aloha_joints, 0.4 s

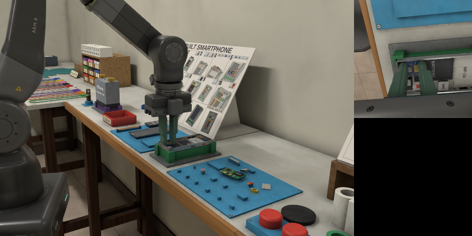R joints -18 24 105 1 51 -96, 438 53 43, -1 1 -100, 92 39 0, 15. Torso joints 345. Camera 340 -779 333, 14 95 -27, 99 -14 0
[-0.306, 0.424, 1.836, 0.010, 0.886, -1.673, 0.14, 0.345]

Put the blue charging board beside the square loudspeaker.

[-0.306, 0.424, 1.836, 0.010, 0.886, -1.673, 0.18, 0.345]
